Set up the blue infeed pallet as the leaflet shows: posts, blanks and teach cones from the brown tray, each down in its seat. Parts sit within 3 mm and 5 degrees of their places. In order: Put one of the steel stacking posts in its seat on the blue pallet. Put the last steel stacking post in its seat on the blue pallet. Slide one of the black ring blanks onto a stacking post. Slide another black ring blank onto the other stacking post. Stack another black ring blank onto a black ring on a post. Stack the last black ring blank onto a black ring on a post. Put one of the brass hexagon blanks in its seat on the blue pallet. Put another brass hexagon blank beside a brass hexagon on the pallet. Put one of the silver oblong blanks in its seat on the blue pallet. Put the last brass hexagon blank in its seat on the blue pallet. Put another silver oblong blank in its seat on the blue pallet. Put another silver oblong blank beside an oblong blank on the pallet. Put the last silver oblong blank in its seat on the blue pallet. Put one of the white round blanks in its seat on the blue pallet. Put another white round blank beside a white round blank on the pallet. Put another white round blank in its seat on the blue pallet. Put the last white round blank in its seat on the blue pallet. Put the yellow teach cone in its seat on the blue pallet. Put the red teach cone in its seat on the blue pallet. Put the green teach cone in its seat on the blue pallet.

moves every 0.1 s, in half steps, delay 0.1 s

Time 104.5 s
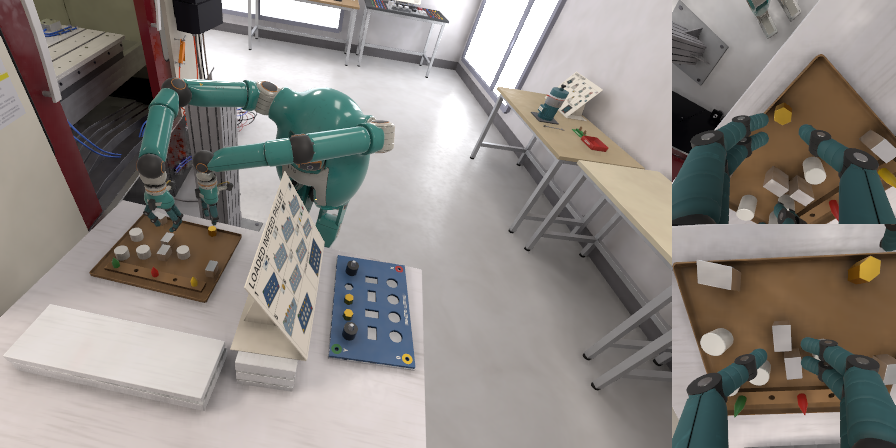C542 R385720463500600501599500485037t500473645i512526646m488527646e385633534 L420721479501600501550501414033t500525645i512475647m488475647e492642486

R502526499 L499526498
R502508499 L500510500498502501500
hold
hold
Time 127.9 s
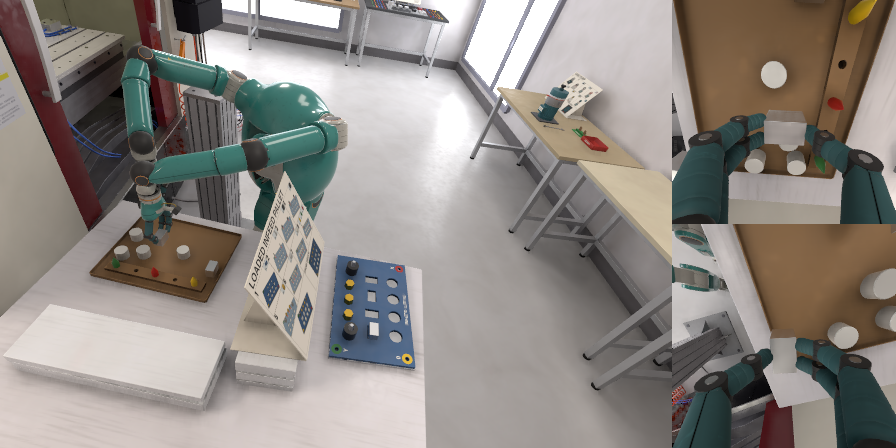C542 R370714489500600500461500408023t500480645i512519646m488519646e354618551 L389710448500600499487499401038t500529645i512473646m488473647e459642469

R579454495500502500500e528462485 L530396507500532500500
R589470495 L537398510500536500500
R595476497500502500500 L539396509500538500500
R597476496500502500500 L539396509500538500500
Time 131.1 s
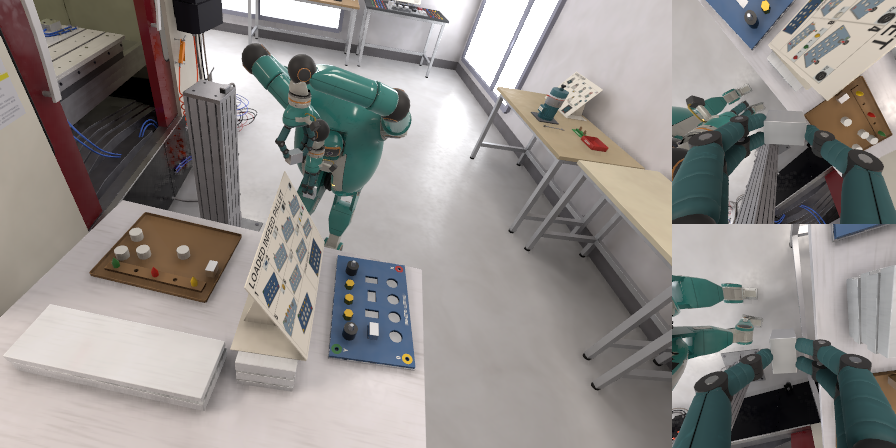C542 R507693507500600500474500403023t500480645i512519646m488519646e448600542 L492636473500600499424500435038t500529645i512473646m488473647e556600494

B486511508
hold
Lt500483495m500515495 B506504505
B519510513
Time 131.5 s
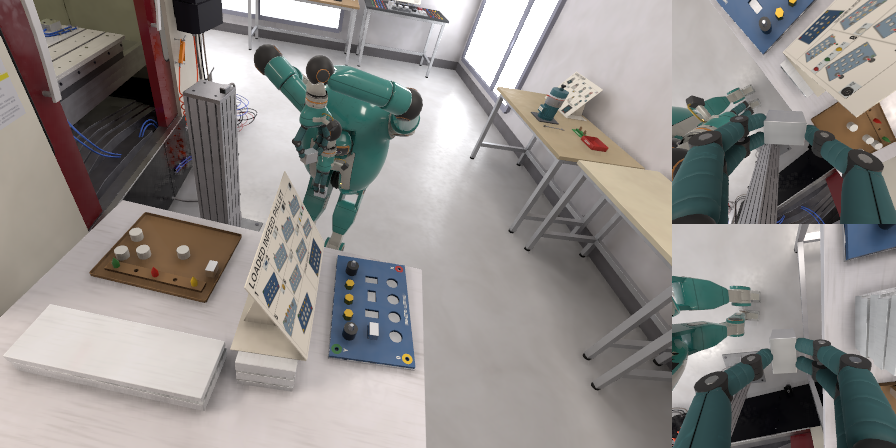C542 R514693509500600499477500403023t500480645i512519646m488519646e457600543 L500636475500600499425500433038t500529645i512473646m488474647e566600499

Rm500486495 B531518523
B542525531
B548530536
B550531537
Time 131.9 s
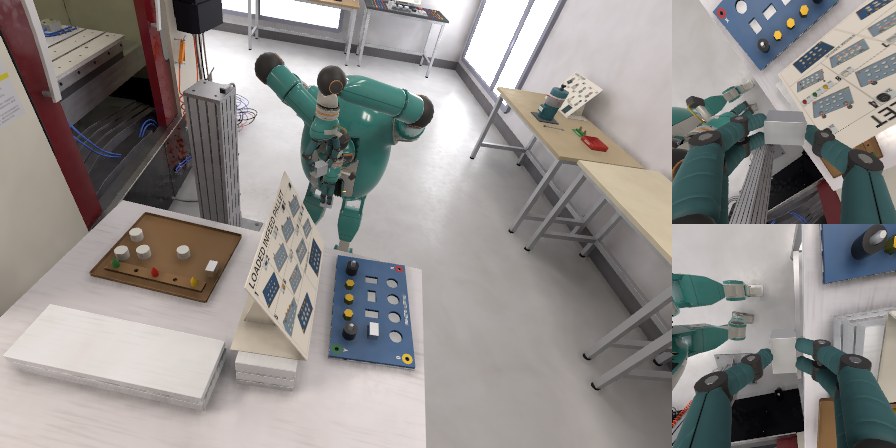C542 R523693492501600499484500401023t500480645i512519646m488519646e462600526 L511636456500600499430500428038t500529645i512473646m488474646e573600488

B548529535
B543526531
B534520525
B522513517
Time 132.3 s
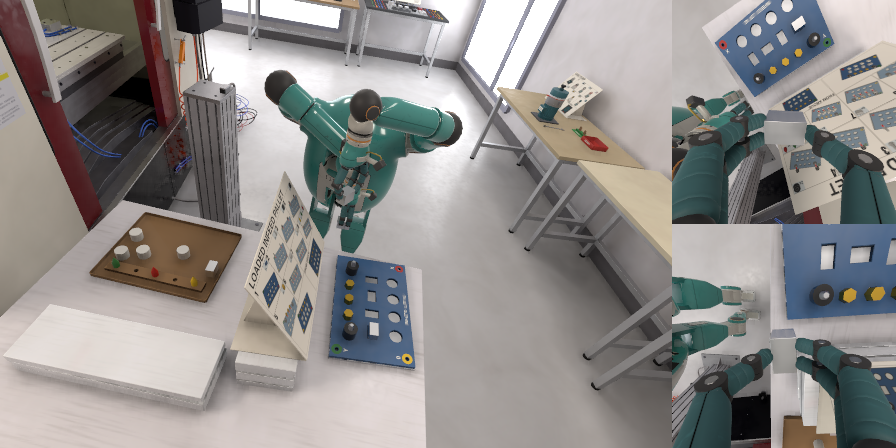C542 R538693467501600500493500400023t500480645i512519646m488519646e474600495 L529636430500600500438500422038t500529645i512473646m488474646e589600469

B510506508
hold
hold
hold
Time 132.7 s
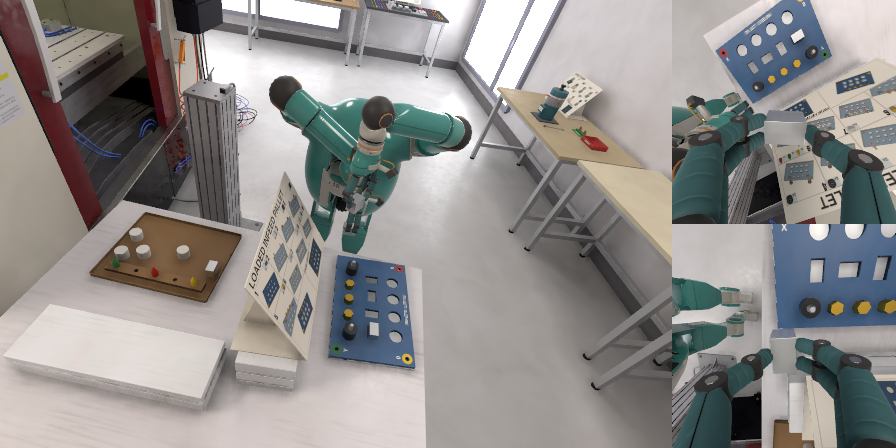C542 R541693464501600500496500400023t500480645i512519646m488519646e478600486 L533635427500600500439500420038t500529645i512473646m488474646e594600464

hold
hold
hold
hold
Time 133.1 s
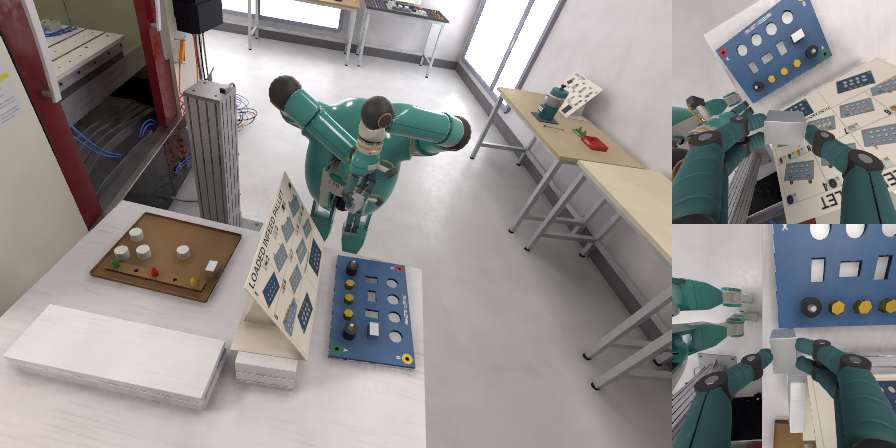C542 R541693463501600500496500400023t500480645i512519646m488519646e478600486 L534636426500600500440500420038t500529645i512474646m488474646e594600464

hold
hold
R511506491 L507514496500506500500
R525514480 L515530493500512500500
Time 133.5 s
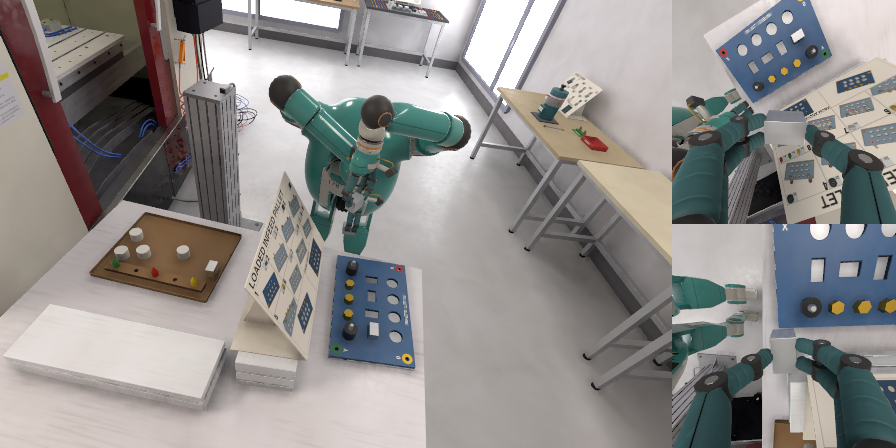C542 R542694462501600500496500400023t500480645i512519646m488519646e479600486 L534637426500600499438500421038t500529645i512474646m488474646e594601463

R546526464 L526556486500522500500
R565536449498502501500 L535576478500530500500
R575544443 L541590474500534500500
R574544441498502501500e584560483 L543592475501536502500
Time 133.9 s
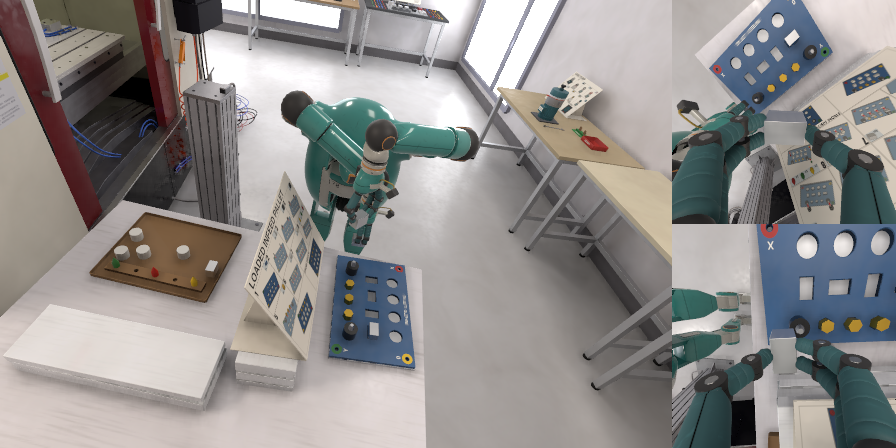C542 R552700454500600500495500400023t500480645i512519646m488519646e488607482 L540650423501600500426500433038t500529645i512473646m488474646e601606460

R569554444 L543592478500536500500
R560566453496502500500 L543592478500536500500
R539582468 L542594476500536500500
R522588482 L543594475500536500500
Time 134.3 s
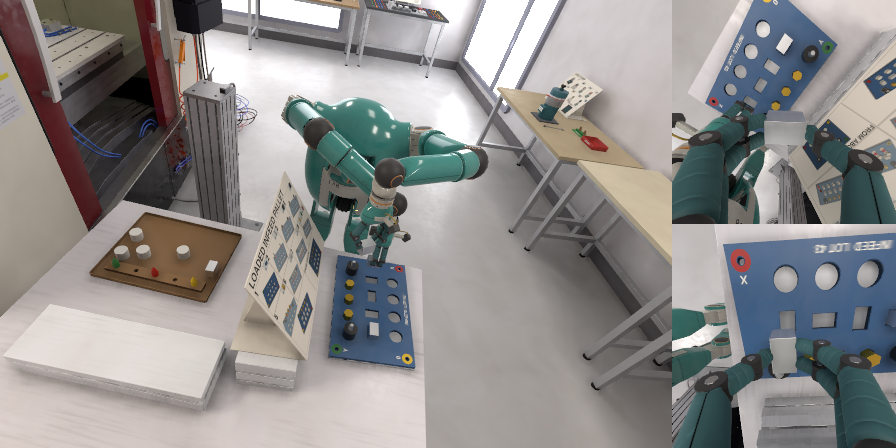C542 R566713443499600499493499400023t500480645i512519646m488519646e505623478 L549670418501600500410501456038t500529645i512473646m488474646e611616456

R507572493e522550498 L542594476500538500500
R501546497e512528500 L542594476500538500500
R499520498e504510500 L542592476500536500500
L542596476500534500500
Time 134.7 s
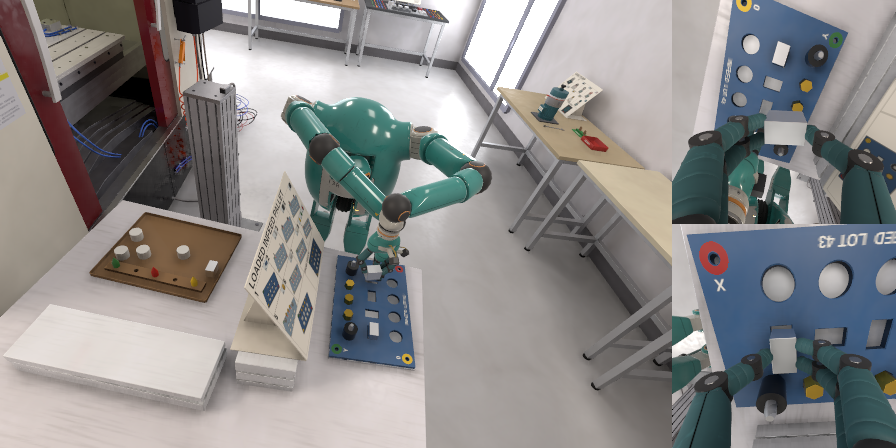C542 R567726442499600499493498400023t500480645i512519646m488519646e510634478 L558691412501600500402501482038t500529645i512474646m488474646e618627454

L535594478500530500500
L529596482500526500500e508542497
L518600491500518500500
L510594496500508500500
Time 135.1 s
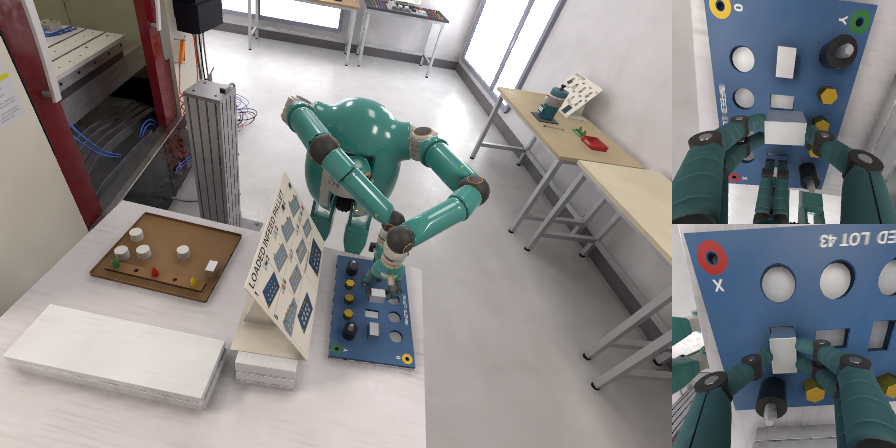C542 R567727442499600498493498400023t500480645i512519646m488519646e510635477 L566712408501600501400501504038t500529645i512473646m488474646e621638453

L504574500500502500500
L502544499
L500520500
hold
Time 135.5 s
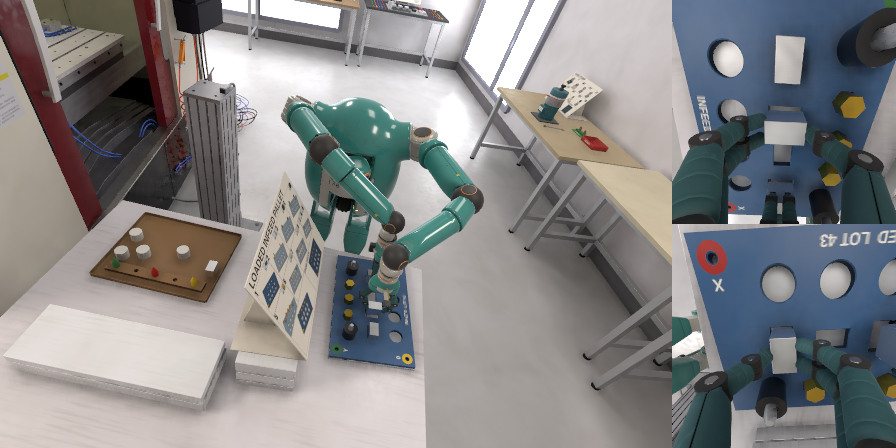C542 R567727442499600498493498400023t500480645i512519646m488519646e510635477 L566726407501600501400501506038t500529645i512474646m488474646e620646453

hold
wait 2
R499500503502500499500 L499500498497502499500
R499502503 L499504498496504498500
R499508503501500497500 L497510499
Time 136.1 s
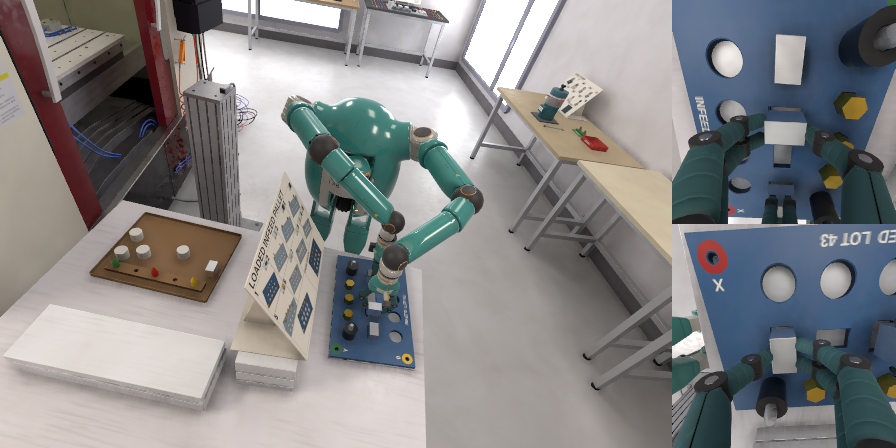C542 R567727442500600499493499400023t500480645i512519646m488519646e510635477 L566726407501600500400501507038t500529645i512474646m488474646e620646453

R498514501 L498514501
R500518500 L501518502
R500520500 L500518500
L500514500
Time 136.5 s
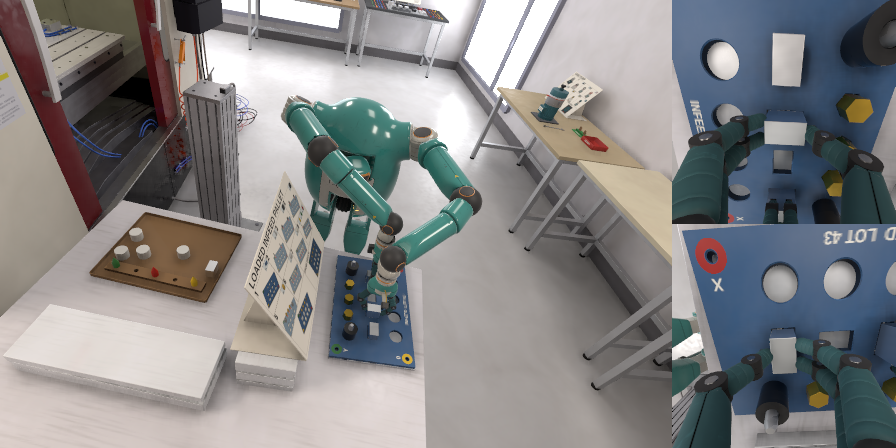C542 R567729442501600499493499400023t500480645i512519646m488519646e509636477 L566729407502600499400502508038t500529645i512474646m488474646e619648452

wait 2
Rt500512496i500491497m500489496 L500500500t500487497i500510498m500511497
Rt500504499i500497499m500496499 Lt500496499i500504499m500504499
Rt500499500i500501500m500501500 Lt500501500i500499500m500499500
R500500500t500498500i500502500m500502500 L500496500t500502500i500498500m500498500
R500486500t500497500i500503500m500503500 L500482500t500503500i500497500m500497500
